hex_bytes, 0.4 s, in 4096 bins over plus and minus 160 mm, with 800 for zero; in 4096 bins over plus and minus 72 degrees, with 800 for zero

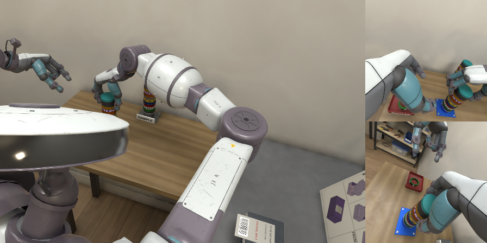R -217 626 890, 0 100 0, -85 0 53, 62, tips 22 17 153, 30 99 154, 5 99 154. L -386 561 899, 71 71 -3, 1 -4 -100, 44, tips 22 -14 153, 21 -102 155, 8 -54 92. Camera 792, 7 61 79, 99 -12 0

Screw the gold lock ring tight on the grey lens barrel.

8057F87FD8008004E28FE8028438007F87BD8088087BE8097FE8017FE800800800A1E800800800800800800800800800
